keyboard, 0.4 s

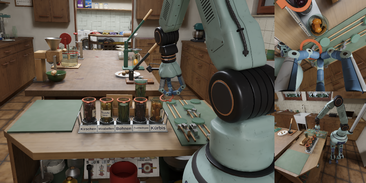R 157 306 929, 17 98 10, 81 -20 55, 4, tips 0 -11 132, 8 5 131, -8 5 132. Base. Camera 465, 1 30 95, 100 -3 0

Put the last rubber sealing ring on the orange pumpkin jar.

> a12 r9 w2 i2 e6 l1 x4 thumb 0 1 0 index 0 -1 0 middle -1 -1 1
